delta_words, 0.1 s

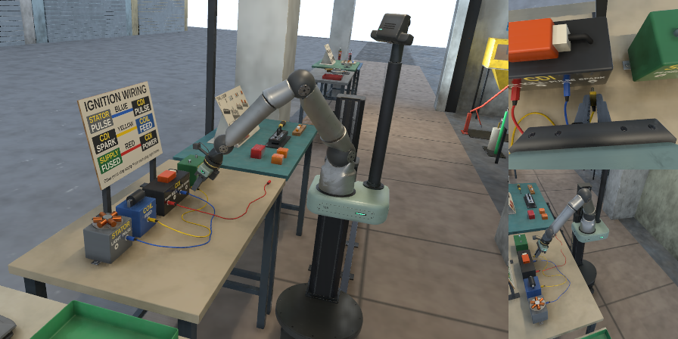R -190 690 1565, -48 86 14, 29 0 96, 11. Camera 1585, 2 36 93, 100 -6 0

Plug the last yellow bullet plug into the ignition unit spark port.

R left 2 away 1 close 11
